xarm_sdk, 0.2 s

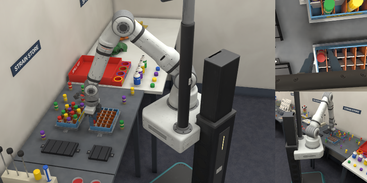R 363 366 63, 6 5 -100, 59 -81 0, 36. Base. Camera -846 1051 1190, 63 -52 -57, -66 -75 -4
arm.set_servo_cartesian([362.8, 365.8, 62.9, -179.8, -4.5, 35.8])
arm.set_gripper_position(282)
base.move(0.0, 0.0, 0.0)

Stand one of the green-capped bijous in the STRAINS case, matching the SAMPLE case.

arm.set_servo_cartesian([361.9, 365.8, 76.7, -179.8, -4.5, 35.8])
